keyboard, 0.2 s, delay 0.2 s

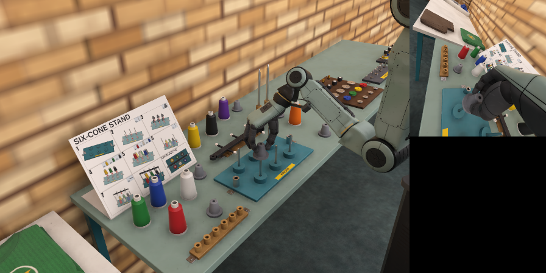R 152 687 1048, -3 100 -1, -98 -3 -17, 23, tips 19 35 149, 31 77 150, 8 78 150, -13 52 67. Base. Camera 1667, -3 52 86, 100 7 0

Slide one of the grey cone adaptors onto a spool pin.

> d1 f5 s1 x15
